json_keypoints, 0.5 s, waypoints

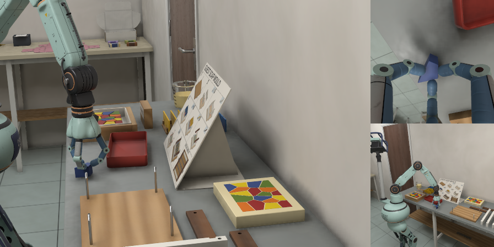R 292 -368 28, -1 0 -100, 58 -81 0, 23, tips 0 -21 133, 16 10 133, -17 10 132. Base. Camera 209 -2023 586, 21 94 -26, 97 -23 -3
{"arm": {"points": [292.8, -368.6, 148.5, 279.4, -350.7, 28.6, 304.6, -386.1, 28.4], "thumb": [0.0, -20.8, 132.9], "index": [15.9, 10.0, 132.7], "middle": [-16.9, 9.7, 132.4]}, "base": [0.0, 0.0, 0.000]}

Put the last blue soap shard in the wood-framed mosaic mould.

{"arm": {"points": [293.5, -368.4, 186.7, 284.5, -356.6, 66.8, 301.0, -379.8, 66.6], "thumb": [0.0, -17.4, 130.7], "index": [11.7, 6.5, 129.4], "middle": [-12.8, 7.6, 129.8]}}
